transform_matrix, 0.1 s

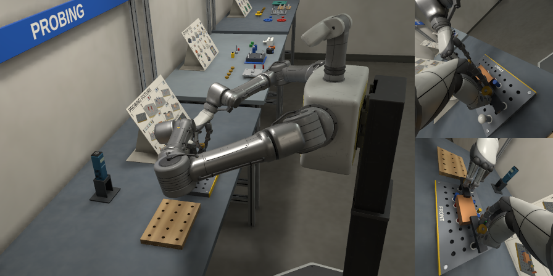R 595 -114 99, 0 0 -100, 54 84 0, 22, tips 15 30 134, 26 68 135, 6 69 135, -11 45 61. L 570 64 99, 1 0 -100, 5 100 0, 22, tips 15 -31 134, 26 -71 136, 5 -65 134, -11 -45 61. Base. Camera -111 1297 1000, 38 -79 -48, -91 -41 -5
right matrix: -0.841 0.540 0.002 0.595 0.540 0.841 0.003 -0.114 0.000 0.004 -1.000 0.099; gripper: 0.022; thumb: 0.015 0.030 0.134; index: 0.026 0.068 0.135; middle: 0.006 0.069 0.135; ring: -0.011 0.045 0.061
left matrix: -0.999 0.050 0.006 0.570 0.050 0.999 -0.001 0.064 -0.007 -0.001 -1.000 0.099; gripper: 0.022; thumb: 0.015 -0.031 0.134; index: 0.026 -0.071 0.136; middle: 0.005 -0.065 0.134; ring: -0.011 -0.045 0.061
base: 0.000 0.000 0.000

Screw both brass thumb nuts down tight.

right matrix: -0.841 0.542 0.001 0.595 0.542 0.841 0.003 -0.114 0.000 0.003 -1.000 0.099; gripper: 0.030; thumb: 0.014 0.025 0.135; index: 0.026 0.074 0.135; middle: 0.006 0.075 0.135; ring: -0.011 0.044 0.064
left matrix: -0.999 0.050 0.003 0.568 0.050 0.999 0.001 0.064 -0.003 0.001 -1.000 0.099; gripper: 0.028; thumb: 0.015 -0.027 0.134; index: 0.026 -0.076 0.136; middle: 0.006 -0.073 0.134; ring: -0.011 -0.044 0.064
